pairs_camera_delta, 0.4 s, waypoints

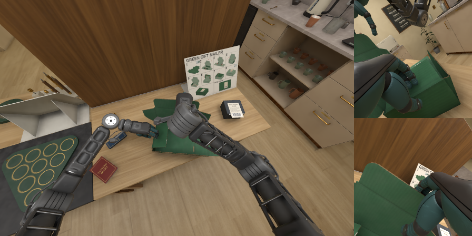R 19 -42 538, 3 27 96, 8 -96 26, 60, tips 15 9 124, 21 84 125, 4 84 125, -12 85 122. L -138 104 668, 41 46 78, -91 17 38, 30, tips 15 -24 125, 24 -69 125, 7 -70 125, -10 -40 66. Base. Head 0 60. Camera 1504, 0 -50 -87

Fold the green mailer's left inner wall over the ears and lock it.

R: position x=+0 y=+0 z=+0 rotation rx=-0.1 ry=+0.0 rz=-0.1 grip=-1 thumb thumb_x=+0 thumb_y=+0 thumb_z=+0 index index_x=+0 index_y=+0 index_z=+0 middle middle_x=+0 middle_y=-1 middle_z=+0 ring ring_x=+0 ring_y=+0 ring_z=+0 | L: position x=+8 y=+4 z=+12 rotation rx=+0.4 ry=-8.2 rz=+5.5 thumb thumb_x=+0 thumb_y=+0 thumb_z=+0 index index_x=+0 index_y=+1 index_z=+1 middle middle_x=+0 middle_y=+0 middle_z=+0 ring ring_x=+0 ring_y=+0 ring_z=+0 | base forward=+0 left=+0 turn_left=+0.0 | head pan=-0.1 tilt=+0.0
